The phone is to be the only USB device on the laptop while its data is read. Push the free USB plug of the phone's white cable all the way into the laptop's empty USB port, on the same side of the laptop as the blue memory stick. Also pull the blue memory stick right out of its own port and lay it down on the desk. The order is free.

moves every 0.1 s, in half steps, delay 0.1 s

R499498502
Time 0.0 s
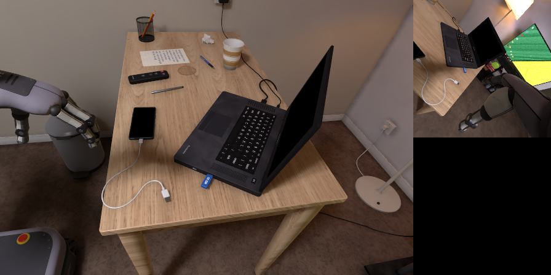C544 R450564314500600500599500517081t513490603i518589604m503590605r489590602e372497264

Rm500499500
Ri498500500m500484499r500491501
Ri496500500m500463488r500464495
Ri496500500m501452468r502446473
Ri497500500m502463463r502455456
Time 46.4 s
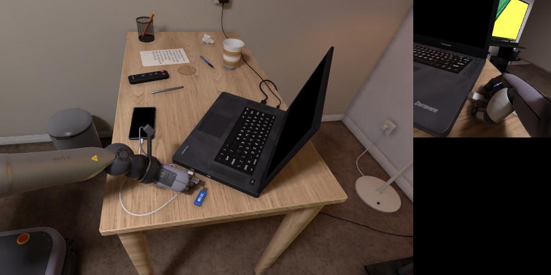C544 R499628343538577552584495446006t513526591i515549593m506538553r491537547e402574293

hold
hold
hold
hold
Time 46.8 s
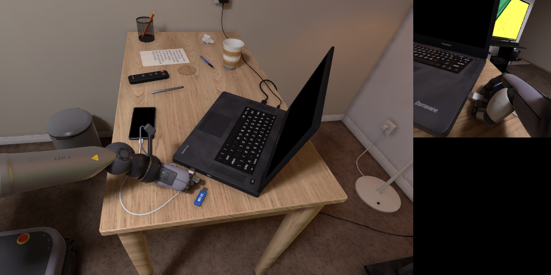C544 R499628343538577552584495446006t513526591i515549593m506538553r491537547e402575294

hold
R499498502
hold
R499498502t504517491i503484489
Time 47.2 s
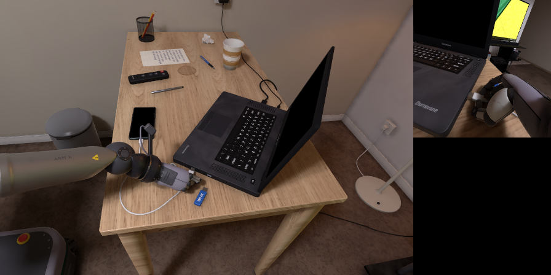C544 R499628344538577552584495446006t513526591i515549593m506538553r491537547e402575294

Rt503512495i502488493
R499496502497504501500t503509496i501490494
R498496503495506501500t503511495i502489493
R498496503492508505500i502490494
R499496506491508504500t504512495i503488493
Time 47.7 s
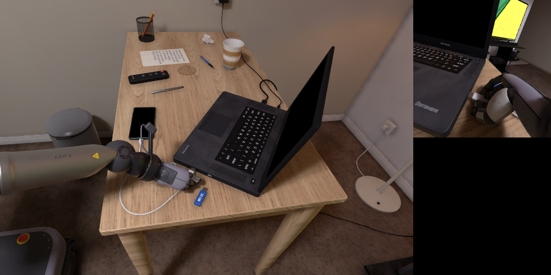C544 R499628344538578550583494445006t513525591i516549593m506538553r491537547e402575294

R500496504494502503500t503514494i501487492
R502496504497496501500t504516493i503486491
R501498503t504517492i504484490
R500498504t504518490i503483488
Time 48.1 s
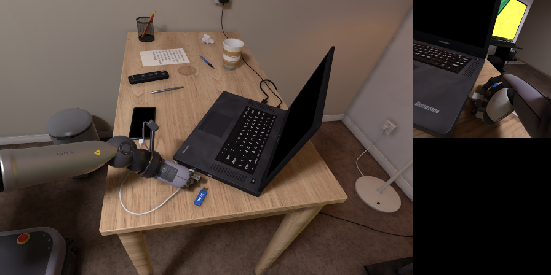C544 R499627344538580547583494444006t514526591i516549593m506538553r491537547e402576296

R500500504501500498500i503483488
hold
hold
hold
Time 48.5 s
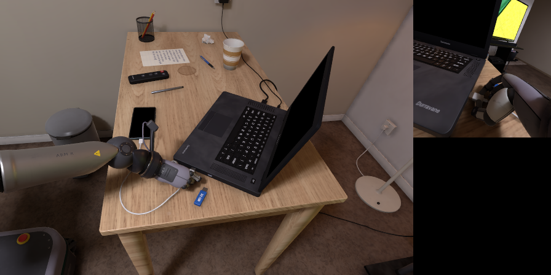C544 R499627344538579548583494445006t513526591i515549593m506538553r491537547e402576296

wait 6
R499498502t503511495i502489494
Rt500502499i500498499
R497498501t500499500i500501500
Rt500497500i499503500
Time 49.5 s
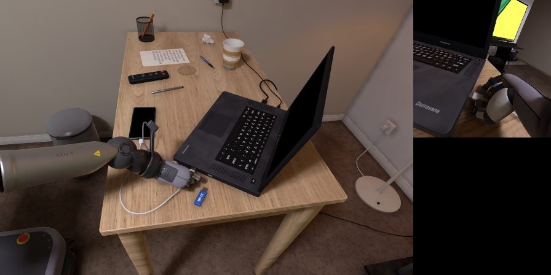C544 R499627344538579548583494445006t513526591i517549593m506538553r491537547e402576296

R497494498t500496500i499504499
R498488499t500494500i499508499m500500501r500499501
R497480498t499488501i498515499m500499505r500498504
R497472498497498501500t500484506i498521504m500498506r501498505
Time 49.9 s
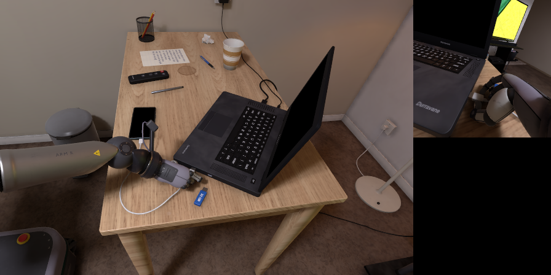C544 R499627344538579548583494445012t513521591i515554593m506538553r491537547e402576296

R496468500494494499500t500483511i498523512m500499506r501498506
R497470501487488495500t500480511i499522511m499500505
R498474503477478491500t500483507r500499504
R498480503469470489500t501489503
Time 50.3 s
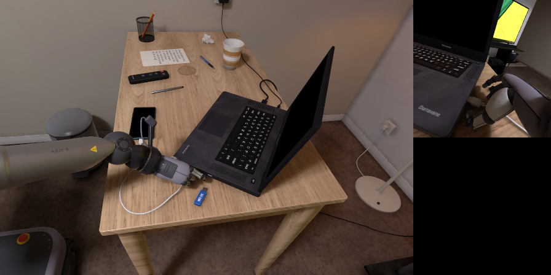C544 R499623344537580547584492447045t513502601i512582603m506536560r492534553e401573295

R499484506463464488500t500495500i500502499m500500501
R498488508461460487500t500498500
R498488508460460486500
R498488508458458485500t500499500i500501500
